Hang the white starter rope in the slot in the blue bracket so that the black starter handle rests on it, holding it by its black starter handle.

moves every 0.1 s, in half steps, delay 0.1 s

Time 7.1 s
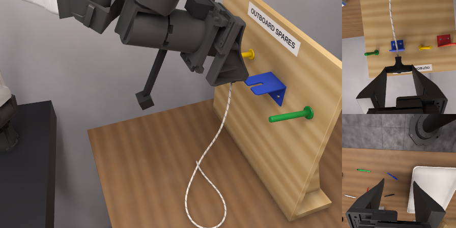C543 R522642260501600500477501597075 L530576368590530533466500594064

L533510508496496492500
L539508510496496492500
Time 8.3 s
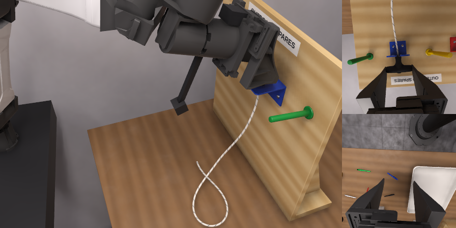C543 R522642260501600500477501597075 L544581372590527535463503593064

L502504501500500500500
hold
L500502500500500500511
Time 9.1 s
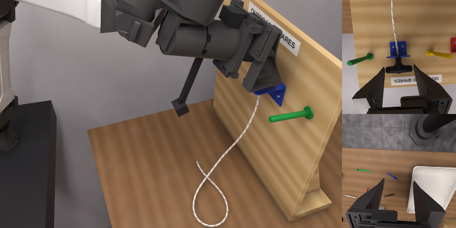C543 R522642260501600500477501597075 L544581372590527535463503593075

L472498488500500500500
L449494482
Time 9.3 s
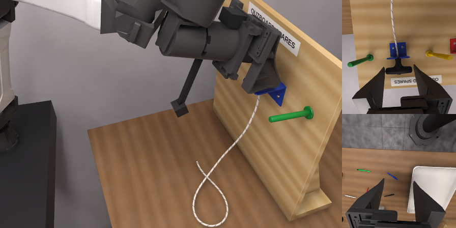C543 R522642260501600500477501597075 L543582372590527534463503593075

L428492475
L406490465
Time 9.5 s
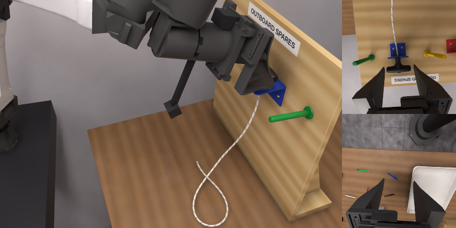C543 R522642260501600500477501597075 L539581370590528534464503593075

L396488459
L406492465
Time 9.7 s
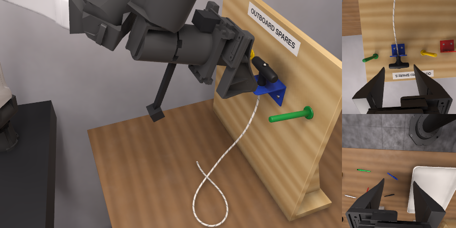C543 R522642260501600500477501597075 L531581367590527534464503593075

L427494472
L459496485
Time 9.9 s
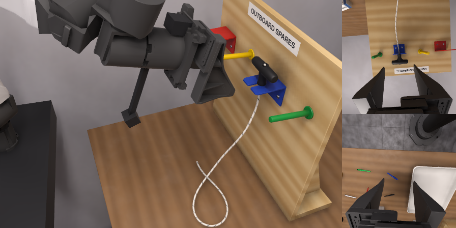C543 R522642260501600500477501597075 L522580363590527534463503593075

L480498495
hold
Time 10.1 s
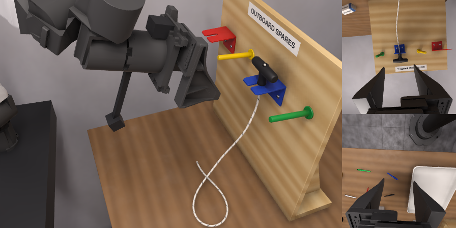C543 R522642260501600500477501597075 L517579361590527534464503593075

hold
hold
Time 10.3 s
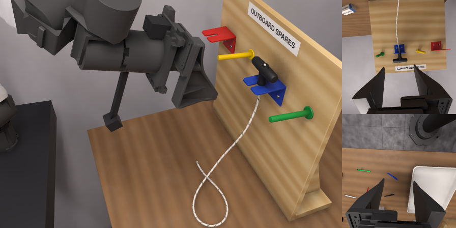C543 R522642260501600500477501597075 L517579361590527534464503593075

hold
hold
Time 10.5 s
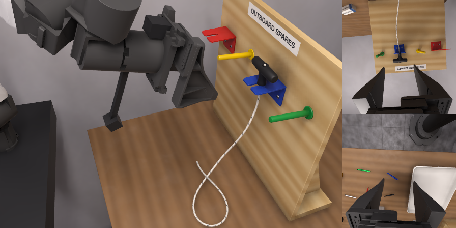C543 R522642260501600500477501597075 L517579361590527534464503593075

hold
hold
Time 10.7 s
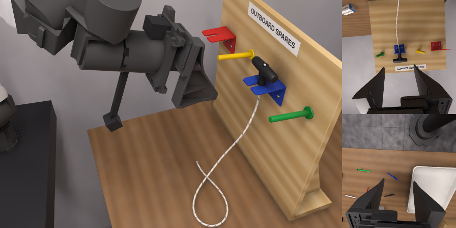C543 R522642260501600500477501597075 L517579361590527534464503593075

hold
hold
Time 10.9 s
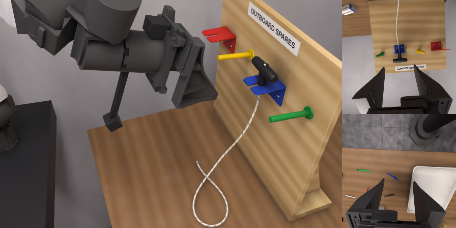C543 R522642260501600500477501597075 L517579361590527534464503593075

done
